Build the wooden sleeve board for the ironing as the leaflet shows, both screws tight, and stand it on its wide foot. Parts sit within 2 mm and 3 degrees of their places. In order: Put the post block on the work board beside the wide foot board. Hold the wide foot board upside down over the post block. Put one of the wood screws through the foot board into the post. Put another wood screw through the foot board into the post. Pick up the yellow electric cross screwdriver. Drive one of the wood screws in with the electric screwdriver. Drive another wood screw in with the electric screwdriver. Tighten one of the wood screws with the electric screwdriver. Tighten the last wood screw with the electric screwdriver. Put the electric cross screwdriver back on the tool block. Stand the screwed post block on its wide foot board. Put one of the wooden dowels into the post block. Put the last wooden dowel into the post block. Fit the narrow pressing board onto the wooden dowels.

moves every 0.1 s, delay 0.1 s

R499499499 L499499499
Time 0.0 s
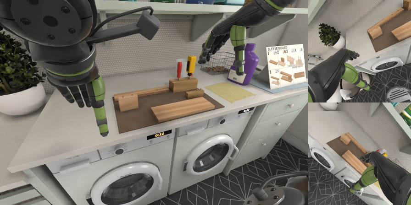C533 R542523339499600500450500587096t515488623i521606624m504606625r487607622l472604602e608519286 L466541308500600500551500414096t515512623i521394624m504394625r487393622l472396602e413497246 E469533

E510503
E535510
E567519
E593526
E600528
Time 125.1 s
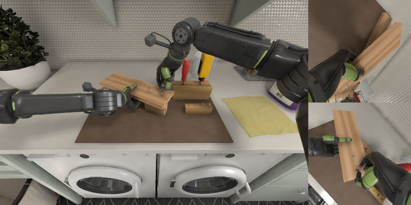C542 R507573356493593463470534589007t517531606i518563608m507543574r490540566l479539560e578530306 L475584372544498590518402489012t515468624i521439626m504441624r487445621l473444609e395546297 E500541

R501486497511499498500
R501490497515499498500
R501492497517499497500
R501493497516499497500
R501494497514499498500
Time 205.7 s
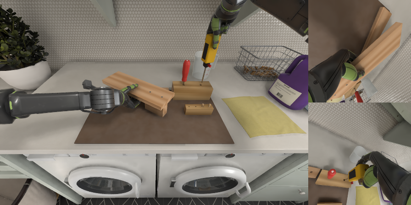C542 R555539388493600505528497596032t496521621i523564624m508571625r489544556l478542551e585516297 L476584373551498586517402487012t514468625i521440625m504442624r488445620l473444609e394546296 E500541

R499509497
R500509497
R501509498
R500507498
R500504498
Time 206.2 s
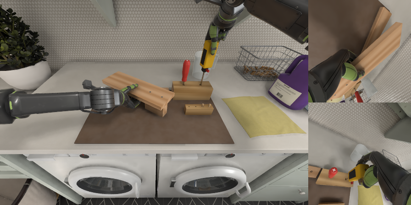C542 R555545388492600505529498596032t496521621i523564624m508571625r489544556l478542551e587518297 L476584373551498586517402487012t514468625i521440625m504442624r488445620l473444609e394546296 E500541

R500501498
hold
hold
hold
hold
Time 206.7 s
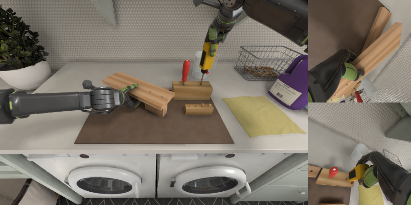C542 R554546388492600505529498596032t496521621i523564624m508571625r489544556l478542551e588519297 L476584373551498586517402487012t514468625i521440625m504442624r488445620l473444609e394546296 E500541

R501500498
R500503498
R500509498
R500513498t508535490
R500515498
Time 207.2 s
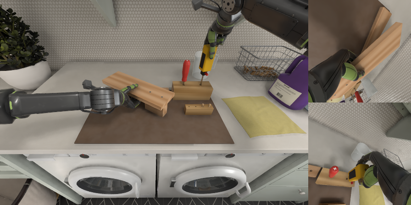C542 R554549388492600505529498596032t496521621i523564624m508571625r489544556l478542551e589520297 L476584373551498586517402487012t514468625i521440625m504442624r488445620l473444609e394546296 E500541

R500513498
R501509498
R501505498
hold
R500499498t507527494i499491497m498487496
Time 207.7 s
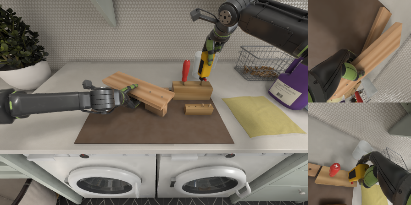C542 R554556388492600505529498596032t495521621i523564624m508571625r489544556l478542551e591524297 L476584373551498586517402487012t514468625i521440625m504442624r488445620l473444609e394546296 E500541

Rt502509499i500497499m499495499
Rt500499500i500501500m500501500
Rt500497500i500503500m500503500
Rt500496499i500505500m500505499
Rt510485501i500520500m499517499r500499502l501499504
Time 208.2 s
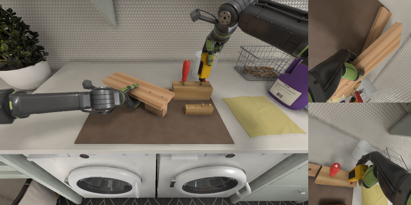C542 R555556388492600505529497596037t495518621i524566624m508574626r489543556l478542551e591524297 L476584373551498586517402487012t514468625i521440625m504442624r488445620l473444609e394546296 E500541

Rt515487502i500520501m499514500r501497504l500499503
R500500498t515492502i500514500m498508500r500498507l501498506
Rt510499501i500505500r500500504l500499503
Rt506502501r500500504
Rl500500502
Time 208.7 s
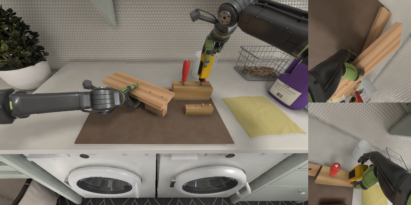C542 R554556388492600505529498596065t512506624i524586625m507587625r490541562l478540556e591524297 L476584373551498586517402488012t514468625i521440625m504442624r488445620l473444609e394546296 E500541

Rr500500502
Rr500500502
Rt501500500l501500502
Rr500499501
R500498498r500499501
R500495498r500499501e497496500
R500490498
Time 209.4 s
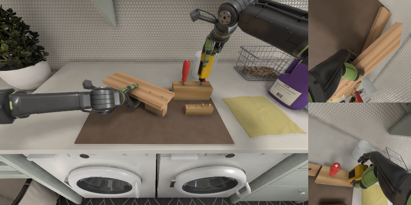C542 R554556388492600505529498596064t515507624i524586625m506587625r490540566l479539559e591523297 L476584373551498586517402487012t514468625i521440625m504442624r488445620l473444609e394546297 E500541

R500481498
R500474497
R501471493500498500500
R501474485500495499500
R502480472499491497500
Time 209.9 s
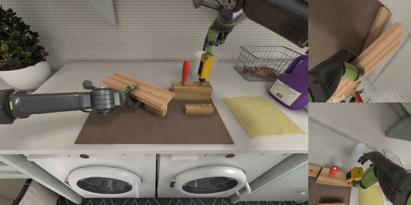C542 R555546387492600505528498596064t515507624i524586625m506587625r490540566l479539559e589519296 L476584373551498586517402488012t514468625i521440625m504442624r488445620l473444609e394546296 E500541

R502486460498488495500e521493482
R502491452497487495500e525495478
R500493449497488496500e525498477
R497494450498491498500e522499479
R494495455499495499500
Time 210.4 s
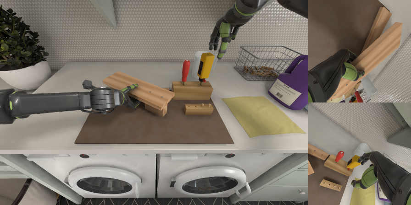C541 R555539366499600501507499600064t515507624i524586625m506587625r490540566l479539559e601516286 L476584373551498586517402487012t514468625i521440625m504442624r488445620l473444609e394546297 E500541

R495497467
R496498480
R498499490
hold
hold
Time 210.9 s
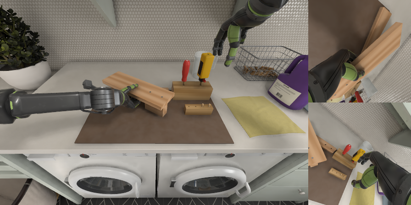C541 R553537352500600501503499600064t515507624i524586625m506587625r490540566l479539559e607516280 L476584373551498586517402487012t514468625i521440625m504442624r488445620l473444609e394546297 E500541

hold
L500495498t500464483i498529485m501508496r500503499
L500491498t502458477i498533482m501510495r500504499
L500485499t502456476i498534481m501512495l500502499
L499481499m500511495r501505498e501487499
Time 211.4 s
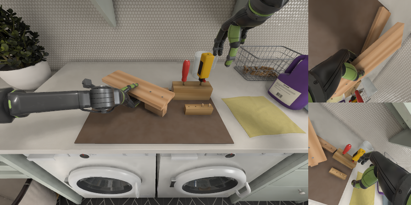C541 R553537351500600500503500600064t515507624i524586625m506587625r490540566l479539559e607516280 L476582373551498586517402488012t514467625i522440625m505442624r487445620l473444609e394545297 E500541

L499479498499500498500t503457476
L500478496498501496500t505456476i498532482r501507497
L500478493495502493500
L500479490492503489500t509454475i498529484r501509496l502504499
L501480488491505487500
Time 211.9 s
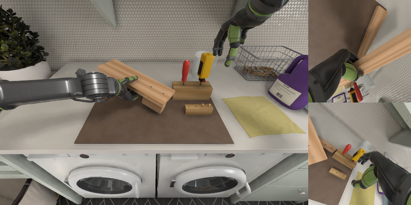C542 R553538351500600500503500600064t515507624i524586625m506587625r490540566l479539559e607516279 L476572371552499585510401493011t510469625i521444624m505442624r487442621l472442609e392539294 E500541

L501482487490505486500
L500482487489505485500
L500482487489505484500t510453475l501504499e489498488
L501482488489505485500e491499490
L501483488489505485500e492504492
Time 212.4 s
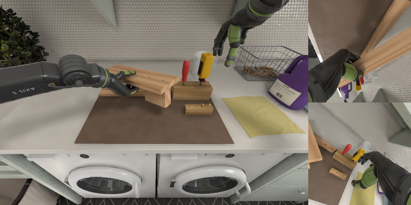C541 R553538351500600500503500600064t515507624i524586625m506587625r490540566l479539559e607516280 L477563365560501580484402513011t511469625i521444624m505442624r487442621l473443609e386537288 E500541

L501483487489504485500e492508493
L501484488489504485500e493508494
L502485489489504485500t510453475m500510496l500504499
L503486490488504485500
L505488491487503486500
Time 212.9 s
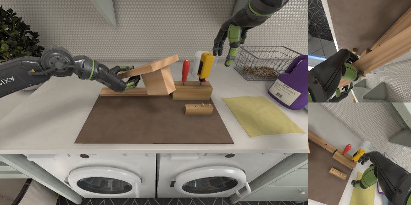C541 R553537351500600500503500600064t515507624i524586625m506587625r490540566l479539559e607516280 L478555358567500575459417537011t512469625i521444625m505443624r487443621l472443609e381541284 E500541

L505489493487502486500t511453474l500504499
L506490494487502486500
L506490494487501486500
L507490494487501486500
L506490494487502486500l499501500
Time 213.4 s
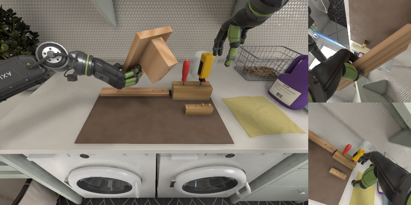C541 R553537351500600500503500600064t515507624i524586625m506587625r490540566l479539559e607516280 L481551356569501573443438554011t514469625i521443625m505443624r487444620l473445609e382545284 E500541

L506490494487502486500
L507490493488501486500
L507490493488501486500
L506490493487502486500
L506490494487502487500
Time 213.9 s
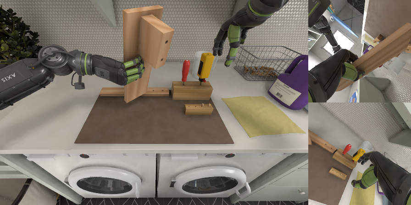C541 R553537351500600500503500600064t515507624i524586625m506587625r490540566l479539559e607516280 L485546353571501570433473569011t515469625i521443625m505443624r487444620l472445609e382552286 E500541

L506491494488501487500t507453474l501501499
L506495493488500486500
L506500492488499486500
L507507490490496486500
L508513488491494486500t504454475
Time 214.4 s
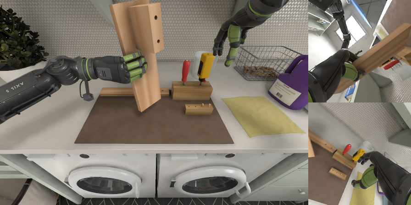C541 R553537351500600500503500600064t515507624i524586625m506587625r490540566l479539559e607516280 L488546350570499572428506570011t517469625i521443625m505444624r487446620l473446608e382560285 E500541

L509517488491493486500
L509518488491493486500
L509519488491493486500
L509520488491492486500
L509519488491492486500
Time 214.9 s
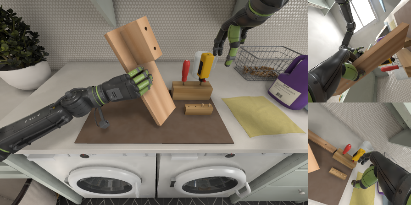C541 R553537351500600500503500600064t515507624i524586625m506587625r490540566l479539559e607516280 L492556345559496580425534557011t517469625i521443625m505444624r487447619l473446608e383576281 E500541

L509519488491492486500t502453474m500508496
L509518488491492486500
L509518487491492486500
L509519487492492486500
L509519488492492487500
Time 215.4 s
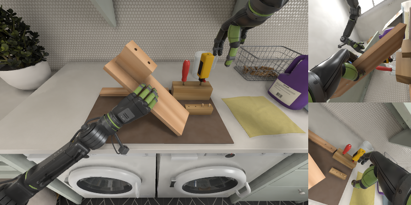C541 R553537352500600500503500600064t515507624i524586625m506587625r490540566l479539559e607516280 L497569339544498590432565535011t518469625i521443625m504445624r487448619l473446608e401612265 E500541

L508516489492493488500
L507514491493493489500
L505510493495495492500t500453474r501502499
L503505495497497495500
hold
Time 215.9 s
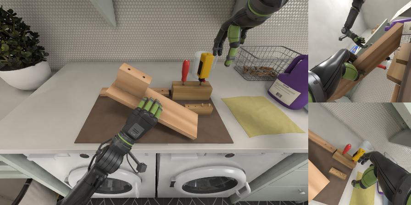C541 R553537352500600500503500600064t515507624i524586625m506587625r490540566l479539559e606516280 L500576335534502594442579520011t518469625i521443625m504445624r488448619l473446608e417626250 E500541

L499499498
hold
hold
hold
Lt499453474i498531482r500501500
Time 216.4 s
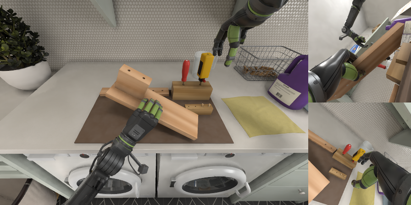C541 R553538352500600500503500600064t515507624i524586625m506587625r490540566l479539559e606516280 L500577335534502594443580519011t518469625i521443625m504445624r488448619l473446608e420627248 E500541

hold
hold
hold
hold
hold
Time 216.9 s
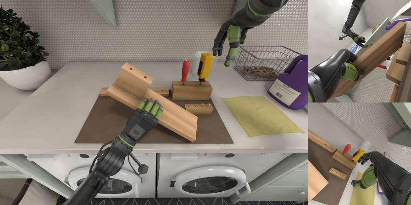C541 R553538352500600500503500600064t515507624i524586625m506587625r490540566l479539559e606516280 L500577335534502594443580519011t517470625i521443625m504445624r488447619l473446608e420627248 E500541

L499498498
R497498498t500503500i500498500m500499500 Lt499453474r500503499
R492497496500501502500t500510500i500494500m500495500r500501498l500500499
R483496493501502504500t500504500i500498500m500499500r500501500l500499500
R471495490502504506500t500499500m500499500
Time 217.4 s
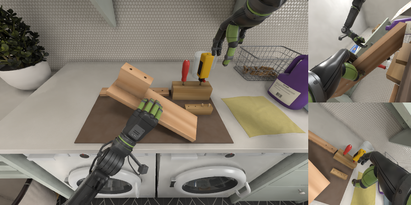C541 R551537351498600500504500600056t515512624i524583625m506584625r490540565l479539559e606516280 L500577335534502594443580519011t516470625i521443625m504445624r488447620l473446608e420627248 E500541

R461494487502506509500r500500501l500500501e488490505
R454493485503507511500e486488505
R452492484503507511500e483488507 Lt498453474
R451493484503507512500e481488508
R451493484503507512500
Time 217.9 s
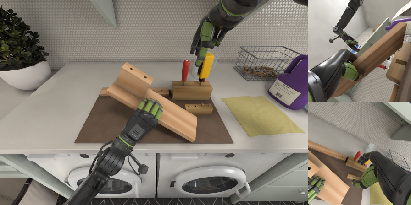C541 R528534345480598506516497599060t515509624i524584625m506585625r490541566l478539560e600510283 L500577335534502594443580519011t516470625i521443625m504445624r487447620l473446608e420627248 E500541

R452493484503507512500
R452494484503507512500
R455498486503506510500
R461505490502505508500e476491507
R471512495501503506500
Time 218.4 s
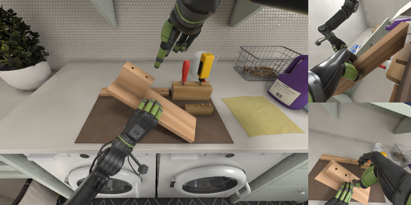C541 R501532338462591515529496596060t515509624i524584625m506585625r490541566l478539560e587504288 L500577335534502594443580519011t515470625i521443625m504444624r487446620l473446608e420627248 E500541

R481516498501501503500
R489514500
R495509500500500501500
R499503500
hold
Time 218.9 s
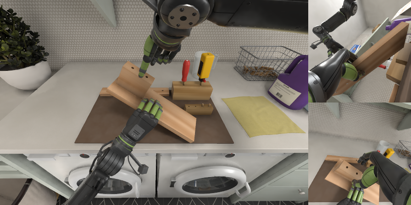C541 R493539338458589517531497595060t515509624i524584625m506585625r490541566l478539560e580504291 L500577335534502594443580519011t515470625i521443625m504444624r487446620l473446608e420627248 E500541

hold
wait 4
R501499499
hold
hold
R500501499500499500500 L500499499500499500500m501507497r501505498
